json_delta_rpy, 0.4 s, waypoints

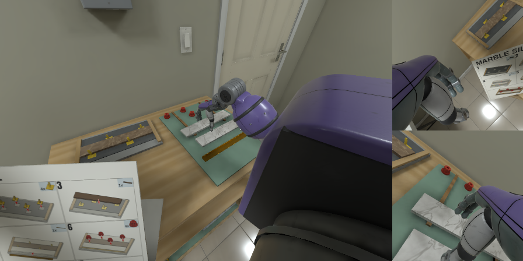R 445 -456 77, 2 0 -100, 97 -24 2, 74, tips 15 2 124, 24 91 126, 6 91 125, -10 40 66. L 558 292 423, -37 21 -91, -79 44 42, 30, tips 15 -24 125, 23 -69 125, 6 -69 125, -10 -40 66. Base. Head -49 41. Camera 154 -63 460, 50 -56 -66, -75 -66 0

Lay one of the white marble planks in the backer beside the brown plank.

{"right": {"position": {"x": -52.9, "y": -61.9, "z": -3.4}, "rotation": {"roll": 0.0, "pitch": -0.1, "yaw": 0.7}, "thumb": {"thumb_x": 0.1, "thumb_y": -0.3, "thumb_z": 0.0}, "index": {"index_x": 0.0, "index_y": 0.2, "index_z": 0.0}, "middle": {"middle_x": 0.0, "middle_y": 0.2, "middle_z": 0.0}, "ring": {"ring_x": 0.0, "ring_y": 0.0, "ring_z": 0.1}}, "left": {"position": {"x": 0.1, "y": 0.0, "z": 0.6}, "rotation": {"roll": 0.1, "pitch": 0.0, "yaw": 0.0}, "grip": 0.32, "thumb": {"thumb_x": 0.3, "thumb_y": 0.2, "thumb_z": 0.1}, "middle": {"middle_x": 0.0, "middle_y": -0.2, "middle_z": 0.6}, "ring": {"ring_x": 0.0, "ring_y": 0.0, "ring_z": 0.1}}, "head": {"pan": 0.2, "tilt": -0.1}}
